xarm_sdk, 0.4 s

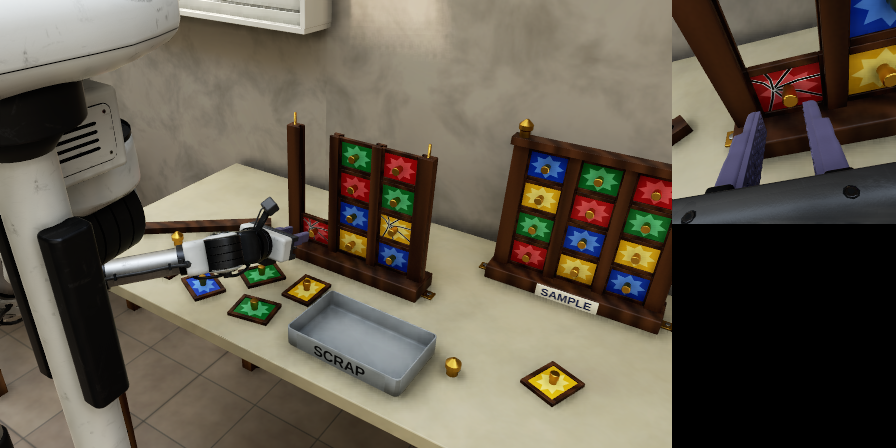R 749 77 83, 96 0 -29, 0 -100 1, 31. Base. Camera -96 -553 697, 74 46 -49, 54 -84 2
arm.set_servo_cartesian([748.8, 77.3, 83.5, 178.8, -73.1, 1.0])
arm.set_gripper_position(242)
base.move(0.0, 0.0, 0.0)

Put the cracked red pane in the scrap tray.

arm.set_servo_cartesian([751.8, 73.6, 84.8, 179.7, -73.4, 0.4])
